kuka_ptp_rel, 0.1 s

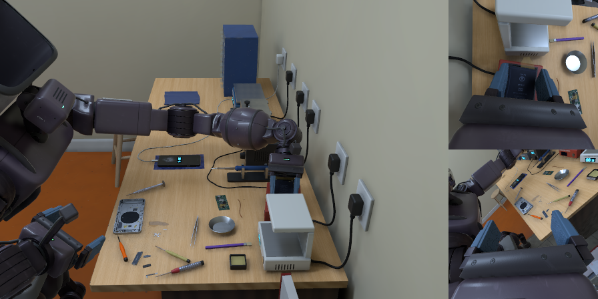R joints -4 60 72 144 -36 55 -25, 468 -311 207, 35 90 -25, 82 -43 -38, 94. L joints 125 38 -54 45 -66 79 -69, 931 -4 85, -13 -73 -68, -99 17 1, 52. Torso joints 19. Camera 724 -986 744, 4 88 -47, 100 -4 1

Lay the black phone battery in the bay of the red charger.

R: PTP_REL {A1 0.00, A2 0.05, A3 -0.02, A4 0.03, A5 -0.02, A6 -0.06, A7 0.03}
L: PTP_REL {A1 -0.23, A2 0.00, A3 0.01, A4 -0.11, A5 -0.01, A6 -0.08, A7 -0.28}
L: GRIP(42.2)
